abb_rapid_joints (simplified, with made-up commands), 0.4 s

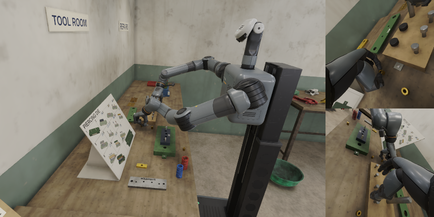R joints 44 90 -57 100 127 -53 -65, 520 -360 108, 0 0 -100, 36 93 0, 68, tips 17 5 123, 27 88 125, 6 89 125, -16 89 121. L joints 59 6 -74 64 29 -53 54, 611 -172 18, 0 0 -100, -89 46 0, 1, tips 16 -32 108, 25 -55 109, 6 -44 69, -13 -40 61. Torso joints 684. Base. Camera 385 976 633, 7 -92 -38, -99 -10 6
T_ROB_R: MoveAbsJ [43.6,90.2,-56.8,99.5,126.7,-52.8,-64.8], v10, fine, tool0;
T_ROB_R: g_MoveTo 67.6;
T_ROB_R: Set_thumb [17.1,4.6,123.3];
T_ROB_R: Set_index [27.4,88.3,124.7];
T_ROB_R: Set_middle [5.6,89.0,124.8];
T_ROB_R: Set_ring [-16.3,88.9,121.2];
T_ROB_L: MoveAbsJ [59.3,5.6,-73.6,63.7,29.2,-53.2,54.4], v10, fine, tool0;
T_ROB_L: g_MoveTo 1.2;
T_ROB_L: Set_thumb [16.0,-31.9,107.6];
T_ROB_L: Set_index [24.7,-55.4,109.0];
T_ROB_L: Set_middle [5.6,-43.9,69.3];
T_ROB_L: Set_ring [-13.2,-40.4,61.2];
Set_torso [684.4];
Set_base [0.0,0.0,0.0];

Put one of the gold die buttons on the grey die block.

T_ROB_R: MoveAbsJ [43.5,90.2,-56.8,99.6,126.7,-52.8,-64.8], v10, fine, tool0;
T_ROB_R: g_MoveTo 67.7;
T_ROB_R: Set_thumb [17.0,4.1,124.2];
T_ROB_R: Set_index [27.3,88.8,124.8];
T_ROB_R: Set_ring [-15.9,88.7,121.2];
T_ROB_L: MoveAbsJ [57.2,20.8,-72.3,89.2,32.2,-59.3,50.5], v300, fine, tool0;
T_ROB_L: g_MoveTo 0.0;
T_ROB_L: Set_thumb [18.8,-42.6,103.0];
T_ROB_L: Set_index [23.7,-45.7,103.5];
T_ROB_L: Set_middle [5.6,-43.9,65.8];
T_ROB_L: Set_ring [-13.2,-40.9,58.3];
